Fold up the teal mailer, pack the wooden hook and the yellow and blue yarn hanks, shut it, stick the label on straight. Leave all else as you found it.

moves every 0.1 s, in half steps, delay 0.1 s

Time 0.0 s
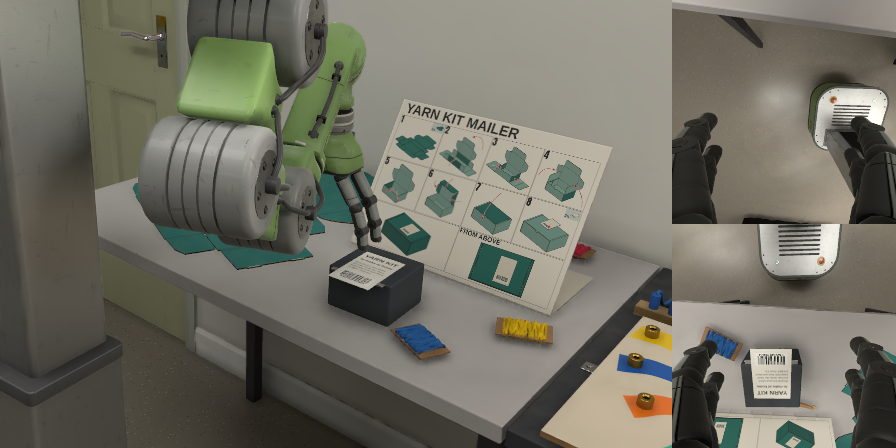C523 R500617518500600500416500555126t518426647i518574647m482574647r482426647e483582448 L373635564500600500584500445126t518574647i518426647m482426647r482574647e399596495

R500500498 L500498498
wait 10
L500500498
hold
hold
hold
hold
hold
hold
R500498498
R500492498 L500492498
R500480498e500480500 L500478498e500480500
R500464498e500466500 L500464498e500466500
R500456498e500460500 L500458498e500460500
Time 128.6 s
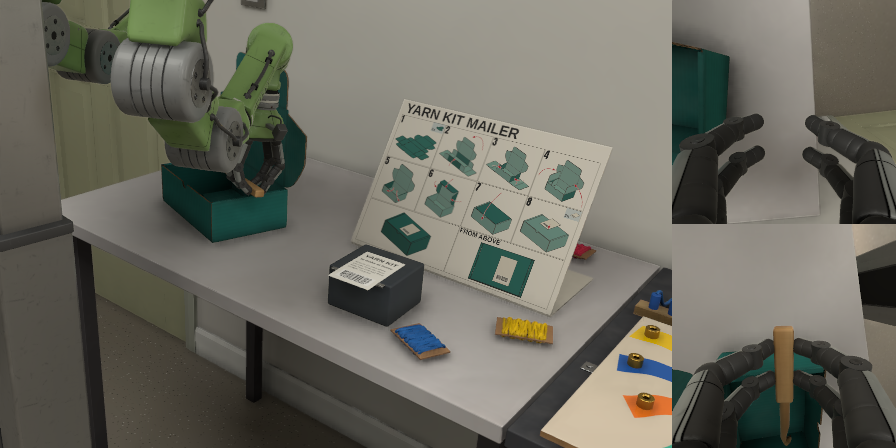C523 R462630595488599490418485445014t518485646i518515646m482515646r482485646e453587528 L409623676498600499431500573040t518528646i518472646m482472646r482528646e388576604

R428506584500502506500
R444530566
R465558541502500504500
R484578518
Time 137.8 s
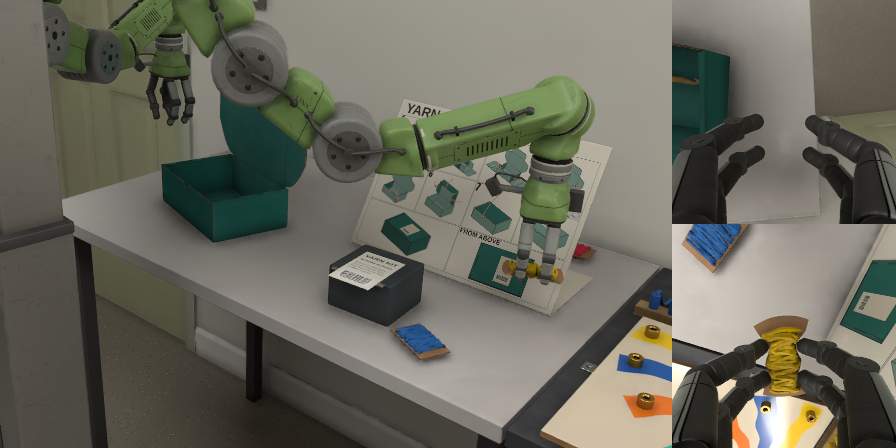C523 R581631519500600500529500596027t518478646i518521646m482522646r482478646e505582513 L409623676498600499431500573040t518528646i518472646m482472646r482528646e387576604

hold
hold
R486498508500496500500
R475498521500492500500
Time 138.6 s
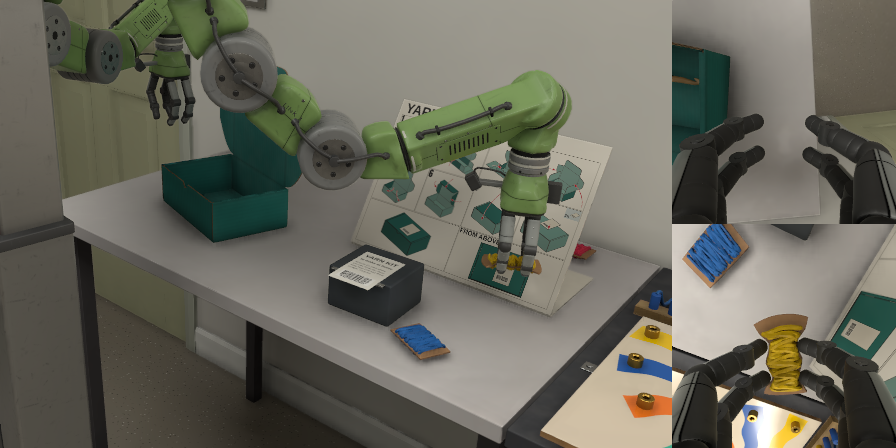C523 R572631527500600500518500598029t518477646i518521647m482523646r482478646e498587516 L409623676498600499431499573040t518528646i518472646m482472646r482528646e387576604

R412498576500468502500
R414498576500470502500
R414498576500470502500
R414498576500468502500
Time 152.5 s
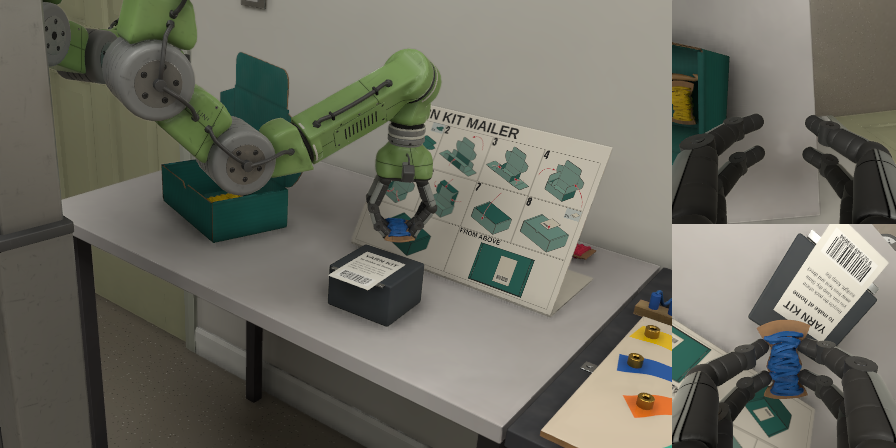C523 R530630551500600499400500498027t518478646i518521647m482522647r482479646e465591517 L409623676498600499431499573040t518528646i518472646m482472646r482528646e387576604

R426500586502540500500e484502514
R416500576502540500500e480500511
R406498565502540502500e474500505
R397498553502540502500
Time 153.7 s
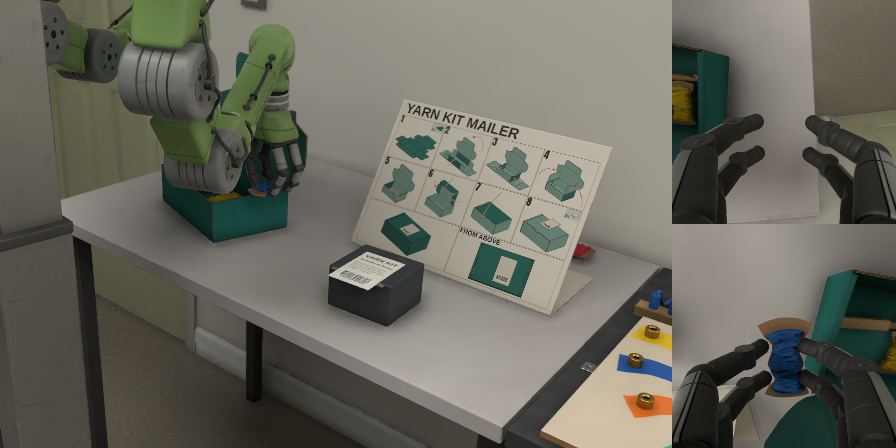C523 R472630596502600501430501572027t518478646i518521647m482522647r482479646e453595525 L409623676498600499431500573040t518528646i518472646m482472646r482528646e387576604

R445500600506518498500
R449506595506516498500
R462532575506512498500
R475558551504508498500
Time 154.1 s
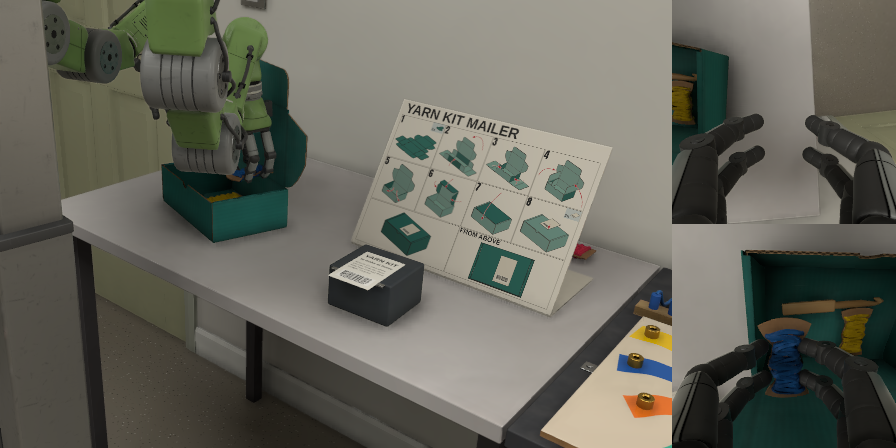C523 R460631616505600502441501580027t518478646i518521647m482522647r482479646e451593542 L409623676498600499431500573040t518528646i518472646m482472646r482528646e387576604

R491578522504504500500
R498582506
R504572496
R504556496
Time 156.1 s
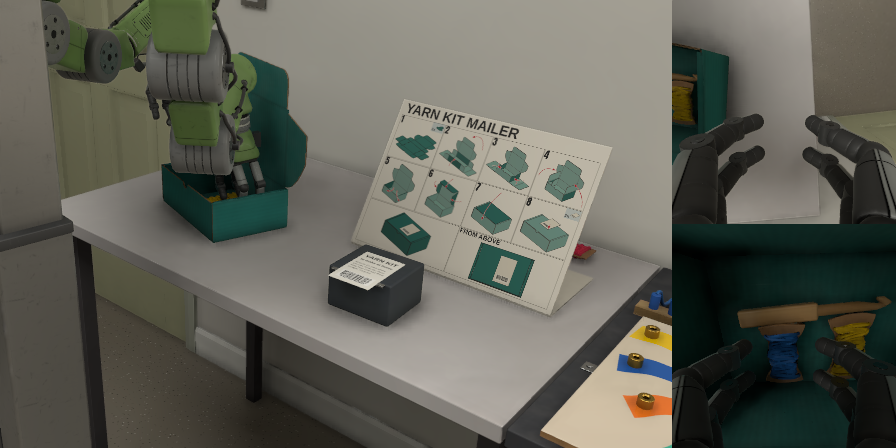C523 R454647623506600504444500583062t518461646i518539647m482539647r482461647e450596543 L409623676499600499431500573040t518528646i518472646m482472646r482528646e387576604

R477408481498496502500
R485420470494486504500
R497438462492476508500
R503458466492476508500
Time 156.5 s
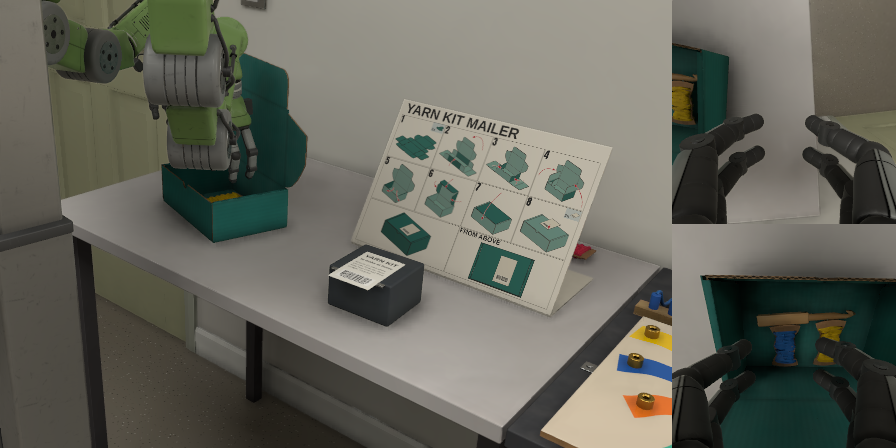C523 R451630618504600503438500579062t518461646i518539647m482539647r482461647e449594543 L409623676499600499431500573040t518528646i518472646m482472646r482528646e387576604

R505476476494482506500
R504490486
R502496494
hold
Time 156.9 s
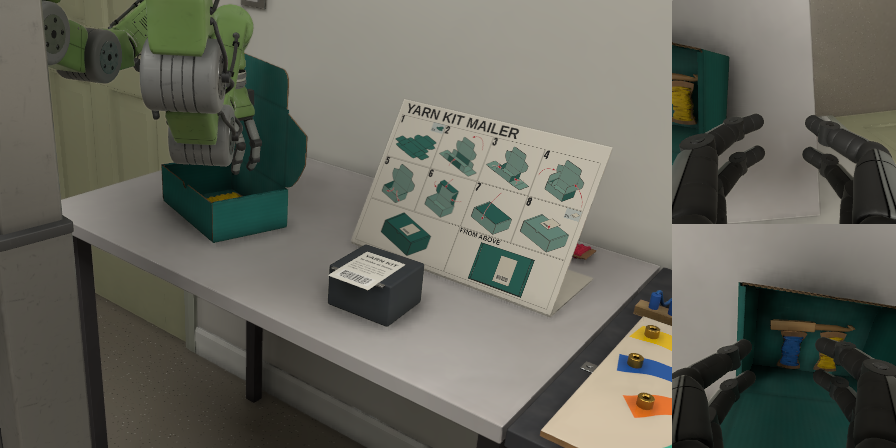C523 R451626614500600500430500572062t518461646i518539647m482539647r482461647e450591542 L409623676498600499431500573040t518528646i518472646m482472646r482528646e387576604

hold
hold
hold
R502500496
R502498494
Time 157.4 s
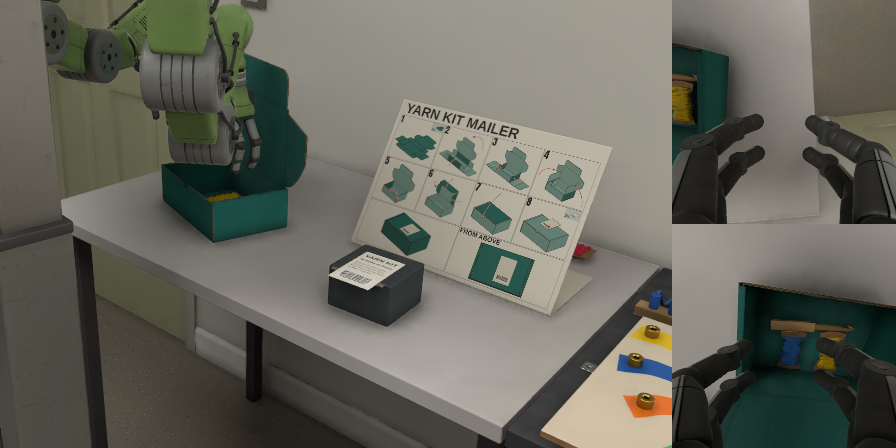C523 R451626614500600500430500572062t518461646i518539647m482539647r482461647e450591542 L409623676499600499431500573040t518528646i518472646m482472646r482528646e387576604

hold
hold
hold
B498502499
B493509496
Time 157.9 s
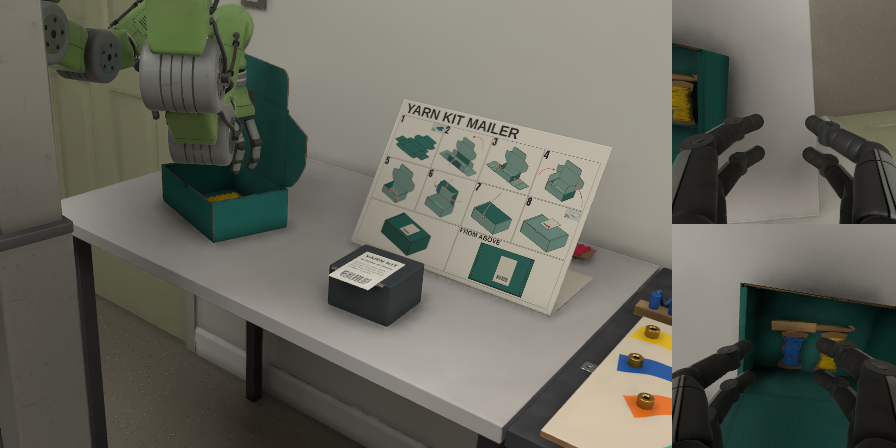C523 R451626614500600500430500572062t518461646i518539647m482539647r482461647e450591541 L409623676499600499431500573040t518528646i518472646m482472646r482528646e387576604

B486518492
R494498498 B479528489
B472537486
B467544482
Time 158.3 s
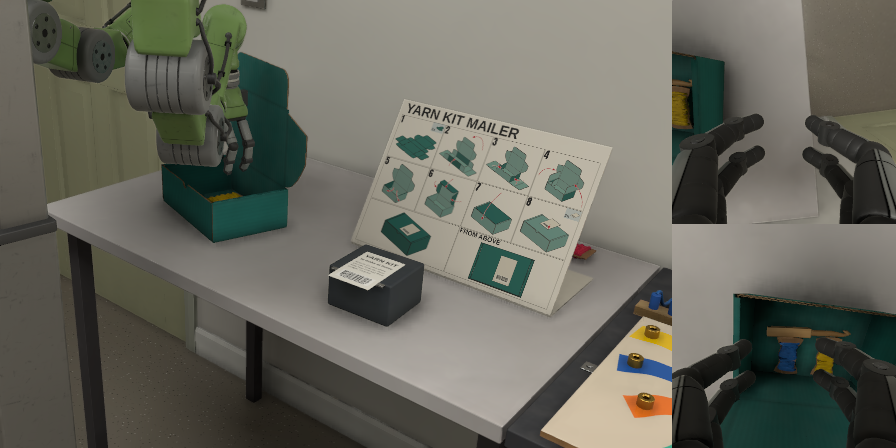C523 R446626613499600500432499573062t518461646i518539647m482539647r482461647e442591541 L405623677498600499433499574040t518528646i518472646m482472646r482528646e380576605

B464549480
B461553479
B460553478
B461552478
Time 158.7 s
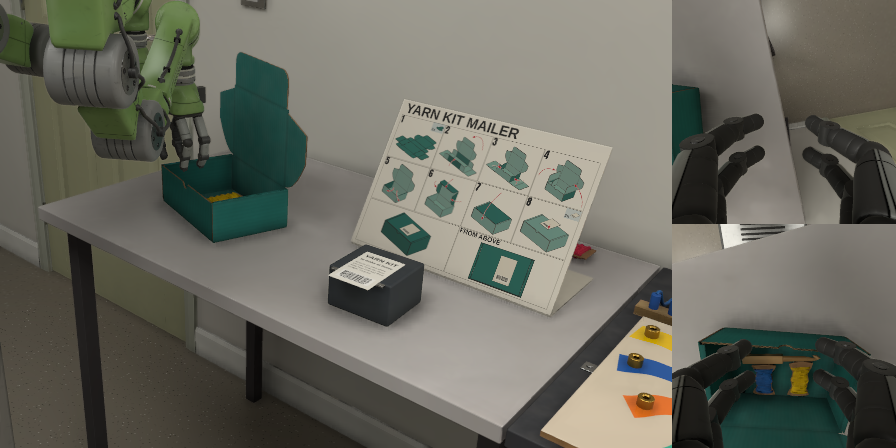C523 R424626615500600500436500577062t518461646i518539647m482539647r482461647e418591543 L387623680498600499437500578040t518528646i518472646m482472646r482528646e360576610

B464549480
B467545482
B471539484
B477530487
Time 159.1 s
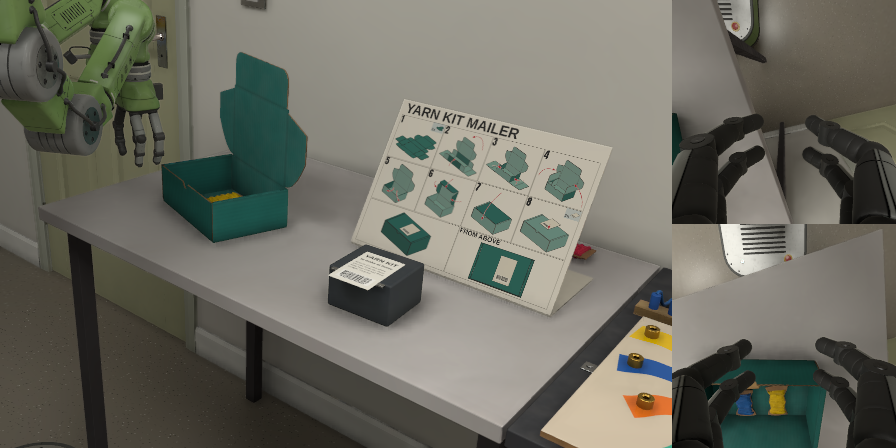C523 R404626617500600500441500581062t518461646i518539647m482539647r482461647e393591546 L370623685499600499442500581040t518528646i518472646m482472646r482528646e339576617

B484521491
B491512495
hold
hold
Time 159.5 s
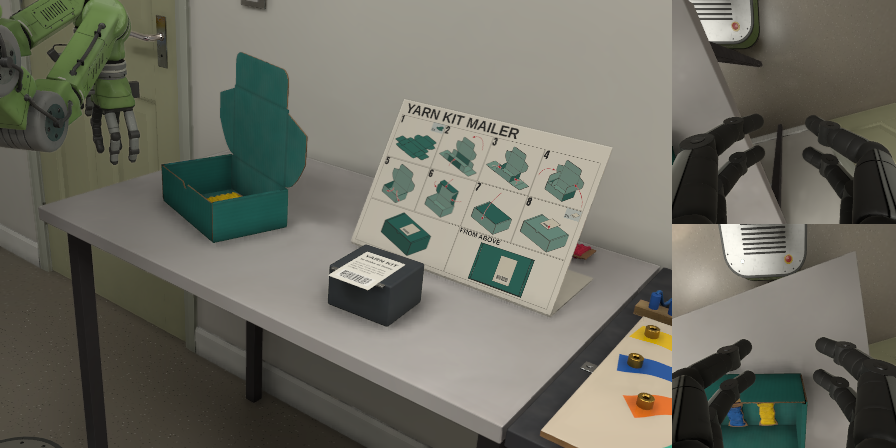C523 R394626619500600500443500582062t518461646i518539647m482539647r482461647e381591548 L362623688499600499444500583040t518528646i518472646m482472646r482528646e329576620

hold
hold
hold
hold
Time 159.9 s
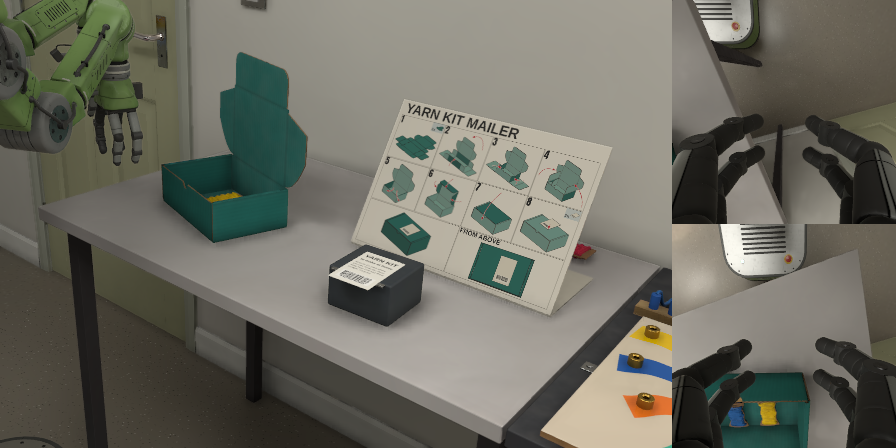C523 R395626619500600500443500582062t518461646i518539647m482539647r482461647e381591548 L363623687498600499444499583040t518528646i518472646m482472646r482528646e330576620

hold
hold
hold
R512498492500496500500t500503500i500497500m500497500r500503500 L508496496500504500500t500498500i500502500m500502500r500498500
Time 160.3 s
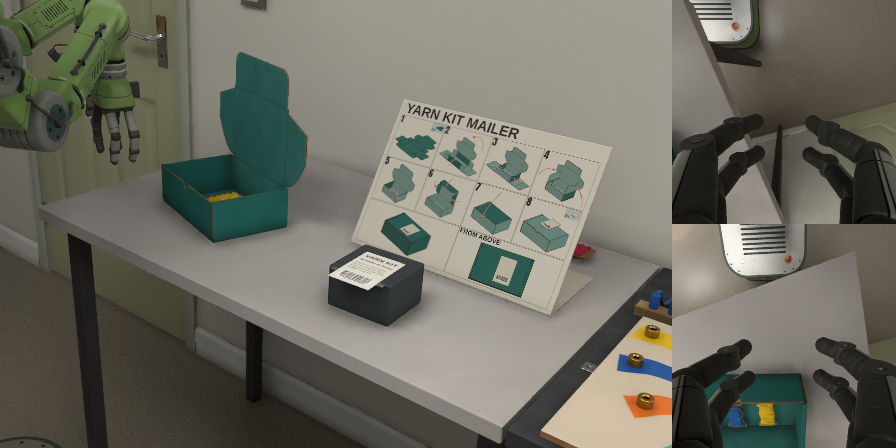C523 R394626619500600500443500582062t518461646i518539647m482539647r482461647e381591548 L362623688499600499444500583040t518528646i518472646m482472646r482528646e329576620

R526494485500490500500t500508500i500492500m500492500r500508500 L514496496500510500500t500497499i500505499m500505499r500496499
R549490473500480500500t500512500i500488500m500488500r500512500 L526492497500520500500t500489497i500516496m500516496r500484496
R573488462500470500500t500501500i500498500m500498500r500502500 L540490495500530500500t500499500i500501500m500501500r500499500
R593486456500462500500t500508498i500488497m500488497r500512497 L554486495500542498500t500493499i500510498m500510498r500490498
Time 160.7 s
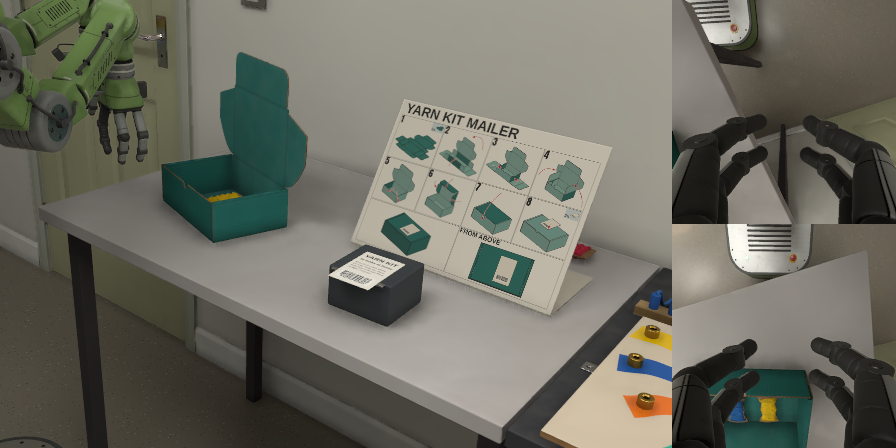C523 R400625616500600500437500578048t518469647i518533647m482532647r482468647e382590546 L366623687498600499451500587030t518524645i518478645m482478645r482523645e331575621

R605484449500458500500t500503500i500497500m500497500r500503500 L566484494500548498500t500505502i500493502m500493502r500507502
R609482447500456500500t500504500i500496500m500496500r500504500 L572482494502552498500
R609482447500456498500t500505500i500492499m500492499r500508499 L572484494502552500500r500507502
R607482447500456498500t500514496i500479493m500479493r500522493 L570484494500554498500
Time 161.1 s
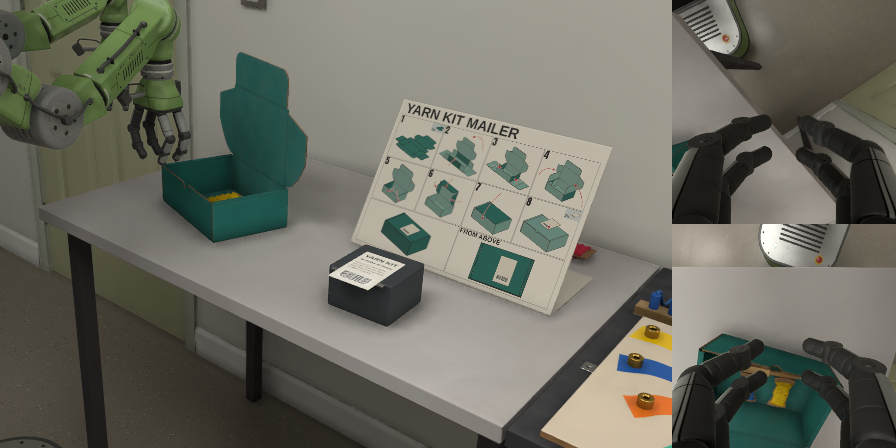C523 R421622606499600500417499556037t518473646i518527646m482526646r482474647e388586542 L379620687499600500482500598030t518524646i518478646m482478646r482522646e337572624

R607482447500456498500t500502500i500497500m500497500r500503500 L570482494500554498500
R607482447500456498500t500495501i500508502m500508502r500492502 L570482494500552498500
R609482447500456498500 L570482494500552498500
R609482447500456498500t500496501 L572484494500552498500
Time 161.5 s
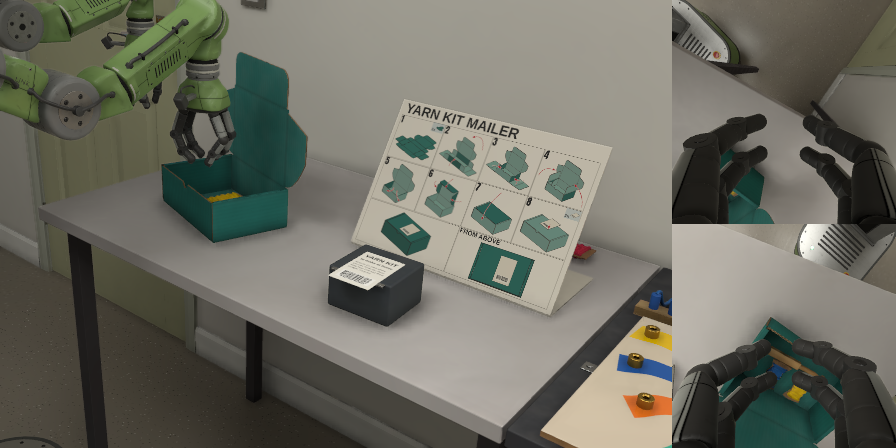C523 R444618596499600500404499527025t518478645i518519645m482518645r482482645e396581540 L394617686499600500521500598035t518526647i518475646m482475646r482525646e345567628

R607482451500456498500 L574482496500552496500
R607480459504454498500 L574482498496550492500
R607480471508450500500 L572482500492546488500
R602480493512448502500 L572484502490542486500
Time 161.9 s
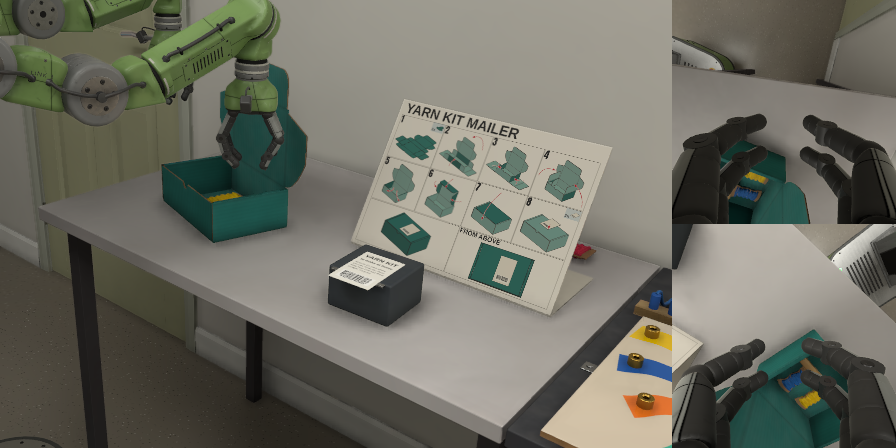C523 R467615586499600501400499495035t518474646i518525646m482525646r482475646e408574541 L410613686501600498556501583035t518526647i518475646m482475646r482525646e354561633

R594482515516448504500 L570484504488538484500
R583482530520452505500 L562486504488532484500
R571484536520456505500 L550488505490524486500
R549486529516468504500 L532492503492516490500
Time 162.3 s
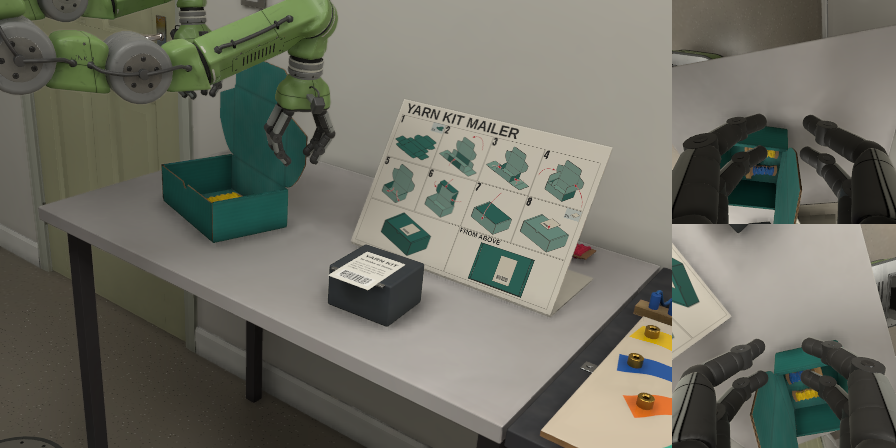C523 R487612588493599510409498458035t518474646i518526646m482525646r482475646e426565544 L425611686508599488577501563035t518526647i518475646m482475646r482525646e364553640

R526490517512480502500 L518492502496510494500
R508494508
L498496496
hold
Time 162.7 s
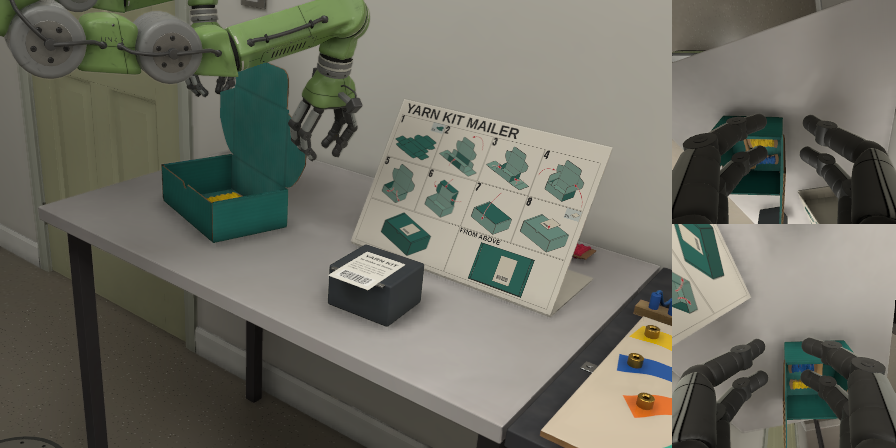C523 R495610592488598517417499444035t518474646i518526646m482525646r482475646e434558546 L431610687511598483583501556035t518526647i518475646m482475646r482525646e367550644

hold
hold
hold
R496498500
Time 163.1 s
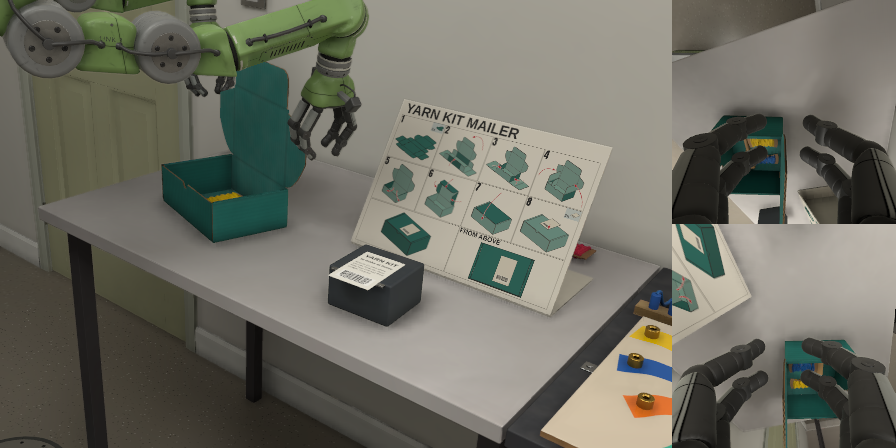C523 R495610592488598517417500444035t518474646i518526646m482525646r482475646e434559546 L431609686511598483582500557035t518526647i518475646m482475646r482525646e367550643

R494498502 L496498500
hold
hold
hold
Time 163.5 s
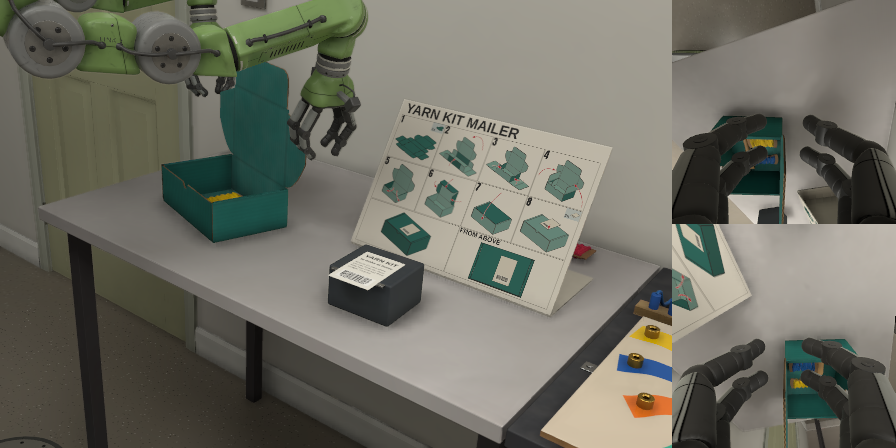C523 R495610593488598517417500444035t518474646i518526646m482525646r482475646e434559546 L431610687511598483582500557035t518526647i518475646m482475646r482525646e367550644

R490498510t500505500i500496500m500496500r500505500 L506498486t500495500i500504500m500504500r500495500
R483498522500500502500 L515498474498500500500
R477498531498500502500t500505500i500496500m500496500 L521498463498500502500t500495500i500504500m500504500r500495500
R473498535498502502500t500505500i500496500m500496500r500505500 L525498461t500495500i500504500m500504500r500495500
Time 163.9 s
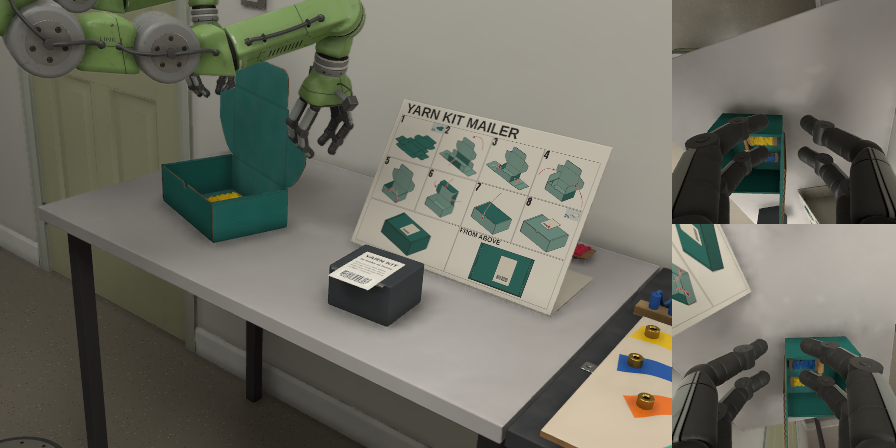C523 R493610595488598517417499444029t518478646i518523646m482523646r482478646e433559547 L432610684511598483582500557029t518522647i518477646m482478646r482522646e368550643

R473498533t500505500i500496500m500496500r500505500 L523498463t500495500i500504500m500504500r500495500
R475498531t500505500i500496500m500496500 L521498465t500495500i500504500m500504500r500495500
R477498529t500505500i500496500m500496500r500505500 L517498468t500495500i500504500m500504500r500495500
R477498527t500505500i500496500m500496500r500505500 L517500468500498500500t500495500i500504500m500504500r500495500
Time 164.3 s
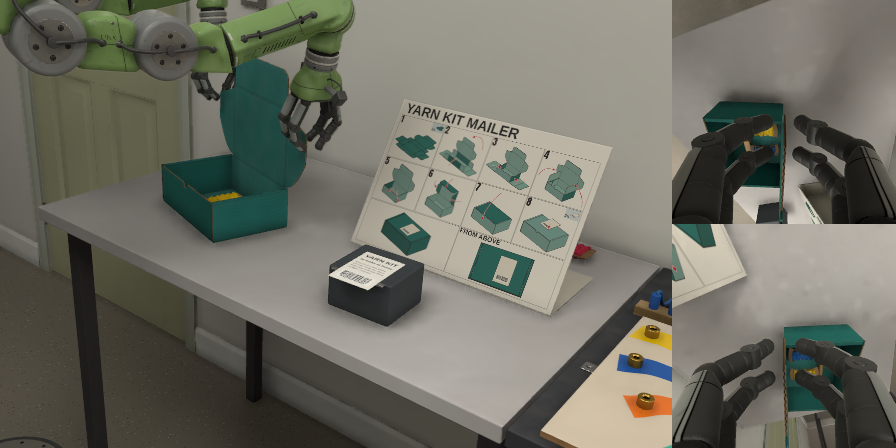C523 R489610602487598516417498445020t518483646i518519646m482519646r482483646e431559551 L437609678510598483582501557020t518517646i518481646m482481646r482517647e371551639

R479496521500510500500t500505500i500496500m500496500r500505500 L511500470500490500500t500495500i500504500m500504500r500495500
R476498515500522500500t500505500i500496500m500496500r500505500 L505498472500482500500t500495500i500504500m500504500r500495500
R478498503500536498500t500505500i500496500m500496500r500505500 L495498476500466500500t500495500i500504500m500504500r500495500
R478498493500546498500t500505500i500496500m500496500r500505500 L487498480500454498500t500495500i500504500m500504500r500495500
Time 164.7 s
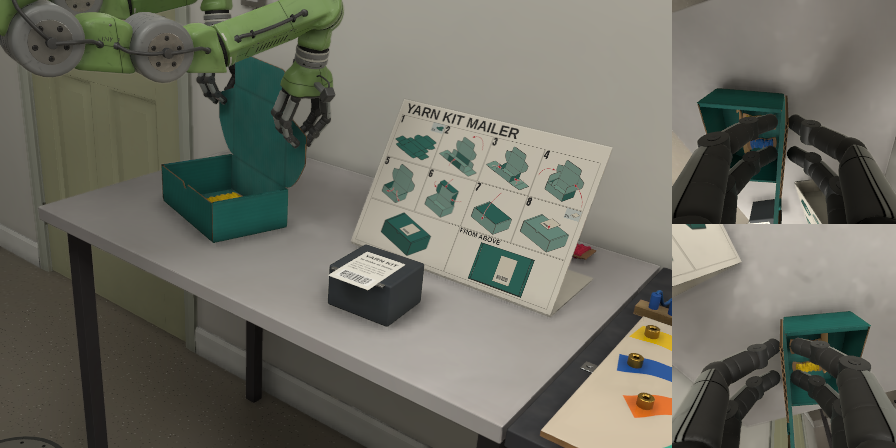C523 R484610608488598517413498451008t518490647i518514646m482514646r482489647e428561553 L441610671511598483578501562008t518510647i518486646m482487646r482511647e371553636

R476498491502550498500t500499500i500496500m500501500r500505500 L483498480500448498500t500501500i500504500m500499500r500495500
R476498493502552500500i500496500m500501500r500504500 L483498480500448498500t500501499i500504500
R476500497502552500500t500500499i500496500r500503500 L485500478500448498500t500500499i500504500
R476500499502554498500i500496500 L489500478500446498500i500504500
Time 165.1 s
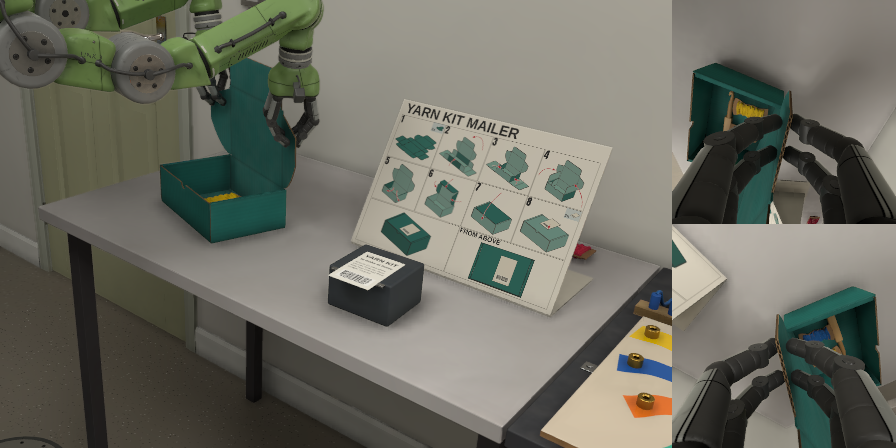C523 R480609606496598521401500484005t519489648i518509646m482515647r482494647e422569550 L438609668518598489552500586005t519511648i518491646m482485647r482505647e365561630

R474502499502554498500i500498500 L491500476500446498500t500493497i500505498m500507497r500494497
R472502501504552498500t500513494i500489494m500485494r500513493 L491502474502446496500t500484492i500516491m500520491r500482490
R472502501504552498500t500522489i500477486m500473486r500525485 L491502472502448494500t500475487i500526483m500531483r500472481
R472502501506552496500t499527485i500471480m500466480r500531478 L491502472502448492500t499474486i500529481m500533481r500470479
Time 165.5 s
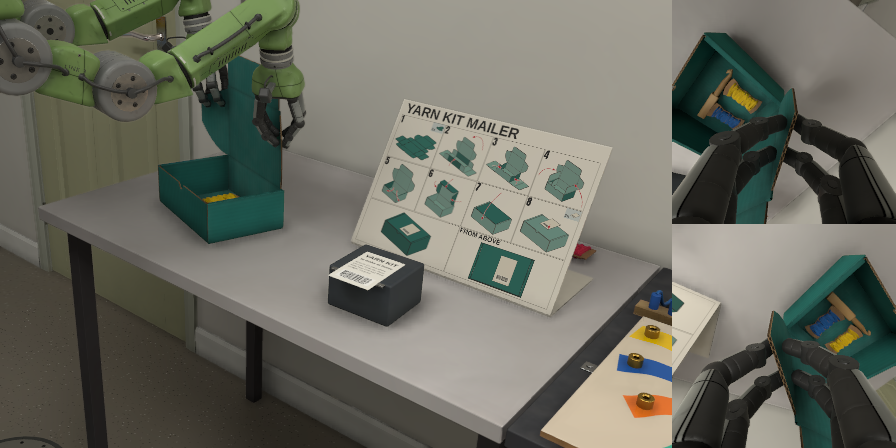C523 R476610606507597522403501523000t519488647i518505645m482513647r482497646e415576547 L436610664522597498515498599000t519511647i518496645m482487646r482502645e360569624

R470502503508552496500m500468481 L491502470502448490500i500528481m500531482
R468504505510550494500m500470482r500531478 L491504468502448488500t499477487r500469478
R466506505514550492500t500524487 L493506468502450486500m500530483
R464508503516548490500t500523487m500471483 L493510466504452482500m500529483r500469479
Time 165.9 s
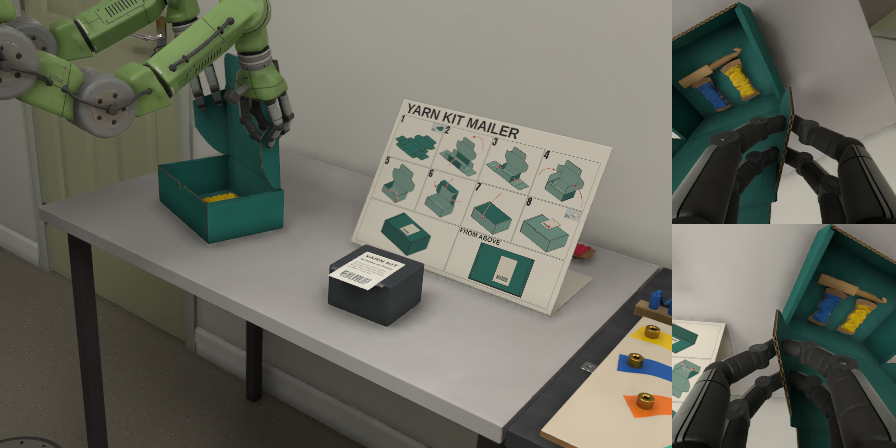C523 R471611606519596522418503558000t519491646i518504644m482510645r482497645e407582545 L434610659527596510477497597000t519509646i518496644m482490645r482503645e354576617

R462512503520546487500 L491512464505454478500
R460518501524542485500 L487518462505458474500
R458526497527534479500 L481526460509464466500
R456534491529524471500 L475534461515474462500m500526485r500467478
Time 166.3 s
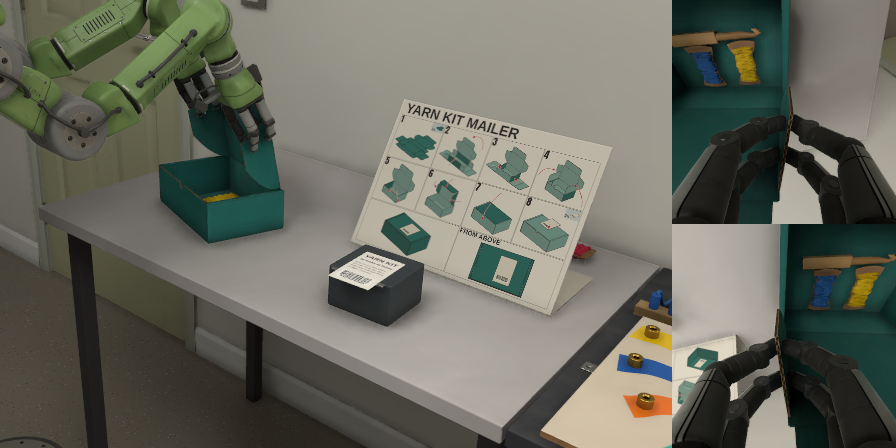C523 R465613606536590525443500582000t519491646i518504644m482509645r482496646e396591539 L432613654536590525444499583000t519509646i518496644m482491645r482504646e345585608

R458544485531512463500i500471481m500474484 L471544465523488457500
R460552483531502459500 L471550469529498457500
R466556483529494457500 L471554473533506459500
R472556483523490457500 L475554477533510463500
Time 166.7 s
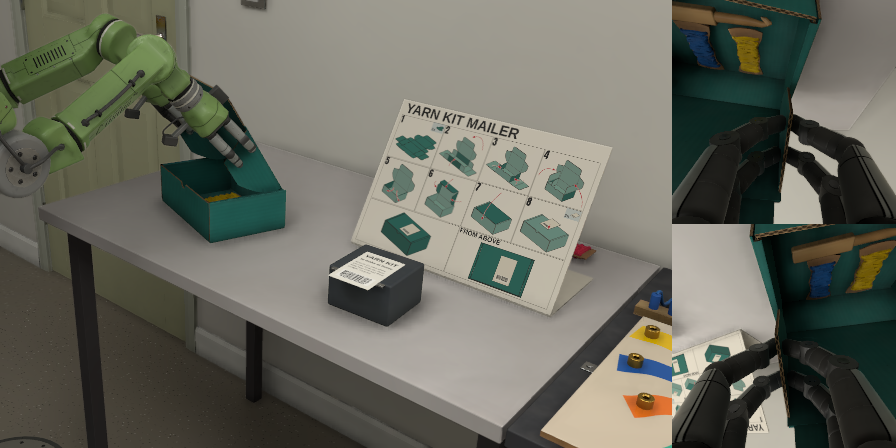C523 R458618603557574535454495588000t519491646i518504644m482508645r482496646e378600520 L427618649553574541434505575000t519509646i518496644m482492645r482504646e322596597

R478548487515490466500 L482544482527512471500
R484536494509490476500 L490532486520510481500
R490522498504492488500 L498518490
R494512502500496496500 L502508492504504498500i500529480r500466476
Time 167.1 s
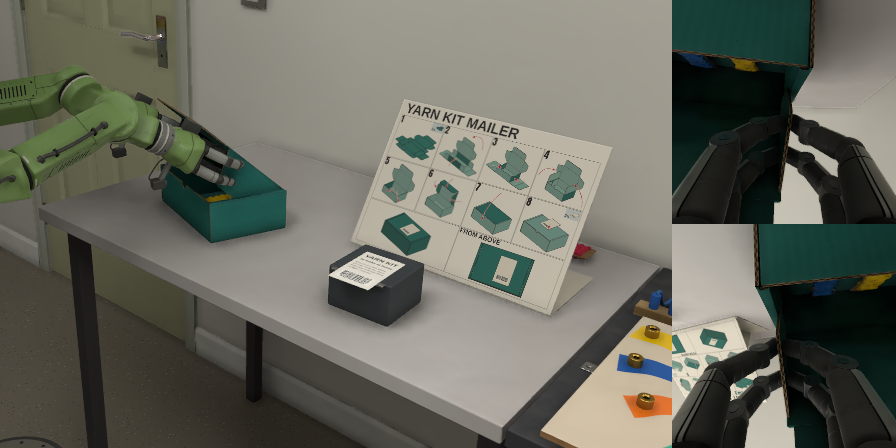C523 R454626600573550547449495586000t519492646i518504645m482508645r482496646e368601504 L422627646570550551439505579000t519509646i518496645m482492645r482504646e304598592

Ri500470479m500475485r500534477
L504502496502504502500
R496506504
hold
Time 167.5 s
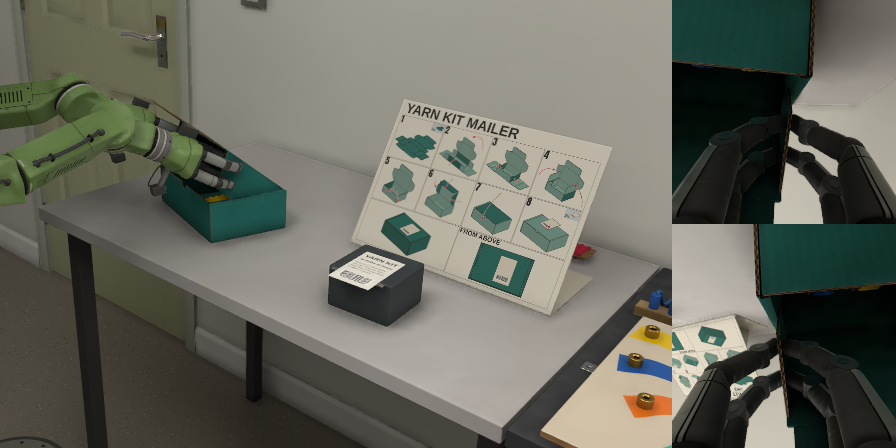C523 R453627599574547549448495585000t519492646i518504645m482508645r482495646e367601503 L422628645572546551440505580000t519509646i518496645m482492645r482504646e303598592

R494508502t499517491i500476486m500481490r500527484 L504502494t500483491i500523486m500519490r500473484
R488510498500498496500t500506497i500491496m500493497r500510496 L498506492504504500500t500494497i500508496m500507497r500490495
R480514495502500494500t500499500i500501500m500501500r500500501 L492510490506504496500t500501500i500499500m500499500r500500501
R482516494502500494500t500499500m500501500r500499500 L492512490506504496500i500499500m500499500r500501500
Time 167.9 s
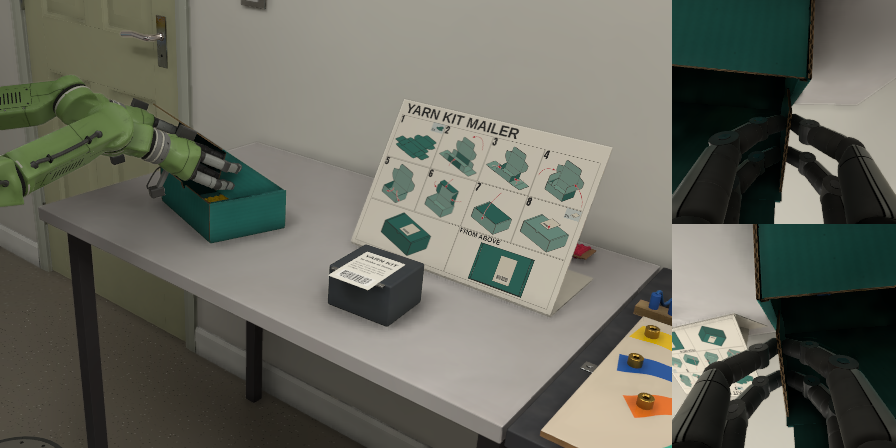C523 R453628599575545549448495585000t519491646i518505645m482508645r482495646e367601502 L421628645573546551440505580000t519509646i518495645m482492645r482505646e302598591

R490514496502498494500t500499500i500502500m500502500 L496510492506504496500t500501500i500499500m500498500
R494512500502498494500t500499499i500502500m500502500r500500499 L498510494506502496500t500501499i500498500m500497500r500500499
R496512500502498494500t500496499i500507500m500506500r500495499 L500510496504500496500t500505499i500493500m500494500r500505499
R496510500502500494500t500488499i500513501m500513501r500485499 L500510498504502496500t499511499i500486501m500488501r500515499
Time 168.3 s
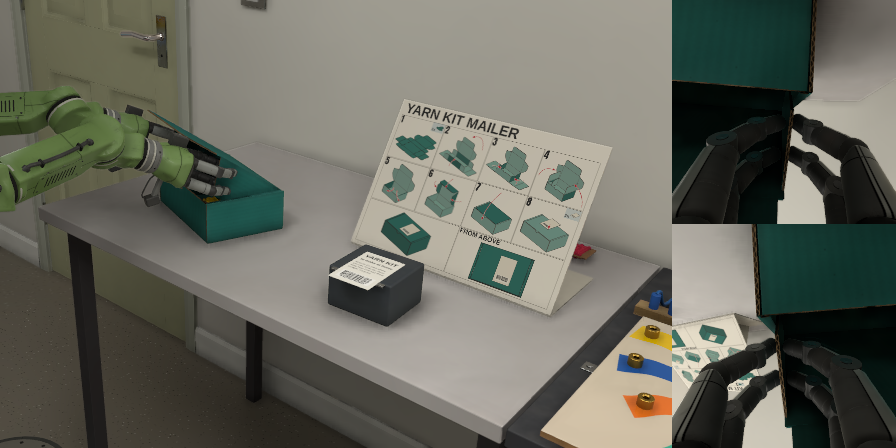C523 R450630598577540550447495585004t519487647i518507645m482511645r482491647e366601499 L420630644575540552442504581004t519513647i518493645m482489645r482509647e299598591

R496506498502500496500t500483499i500518501m500518501r500478498 L498506496504502496500t499518500i500481502m500483502r500522499
R490494492t500486500i500517501m500516501r500482500 L488496492t500518500i500479501m500480501r500522500
R480484485t500493501m500509501r500490501 L480484487t500516500i500480500m500480500r500518500
R465474479498500500500i500506500r500497501 L467474481500500502500t500515501i500480500m500480500r500516501
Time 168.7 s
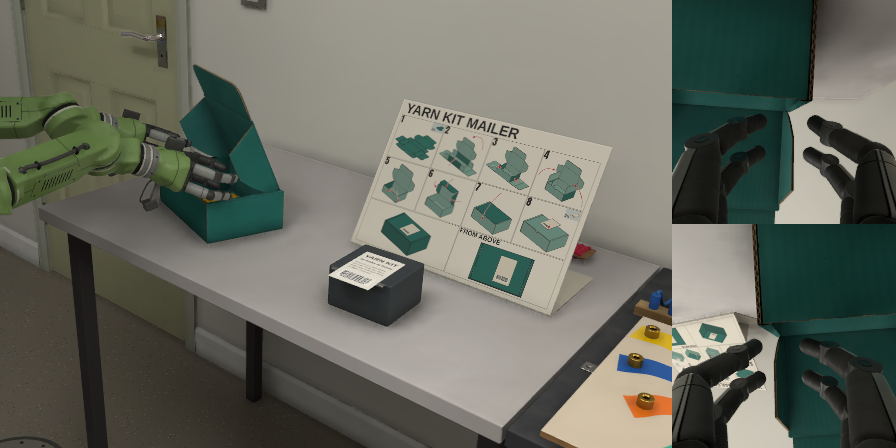C523 R449630597577538551447495585039t519471646i518526646m482528646r482471646e365601498 L419630643577538552442504582045t518533646i518472647m482470647r482531646e297598591

R455472477494500506500 L455472481502498508500t500513501i500483500m500484500r500514501
R444478488483498520500r500501500 L446482501503496528500m500491500
R432486502471496537500i500501500 L441492526503496546500
R422490512459492545500 L439498542504494560500
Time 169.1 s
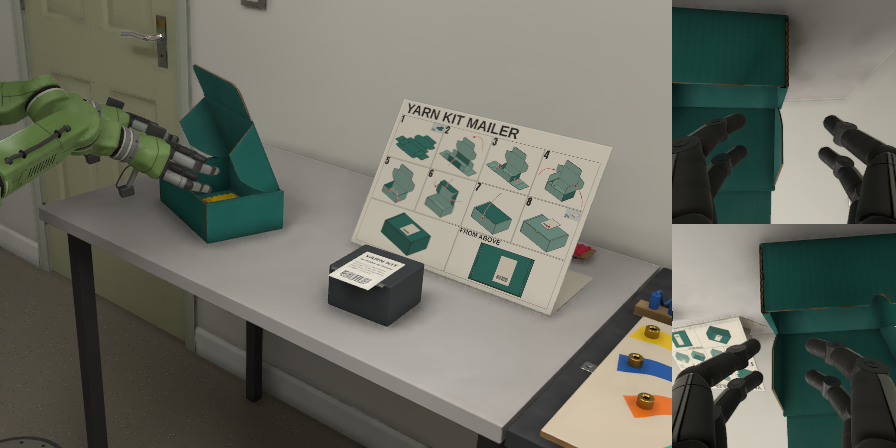C523 R439626594573549547447497585044t519470647i518529646m482530647r482470646e365599492 L409626641570547554441496581078t518547647i518453647m482453647r482546647e290595589

R418486516453484543500 L439502548504494566500
R428474516453470521500e517504546 L458500559502500566500e566492506
R444464513456458499500 L484498574496504560500
R458458511458452485500 L528494587489512542500
